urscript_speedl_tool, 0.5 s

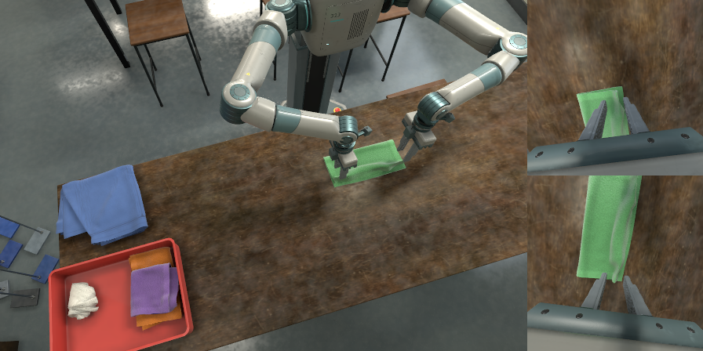R 241 1161 527, 9 99 -8, 29 -10 -95, 39. L 485 1159 593, -4 99 -12, 27 -10 -96, 39. Base. Camera 1238, -4 91 40, 100 4 0

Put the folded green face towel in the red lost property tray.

speedl(in_tool([0.043, -0.007, -0.018, 0.10, -0.02, -0.58]), a=5) # right
rq_move(164) # right
speedl(in_tool([0.052, -0.011, -0.059, 0.10, 0.03, 0.00]), a=5) # left
rq_move(172) # left
set_base([0.000, 0.000, 0.000])
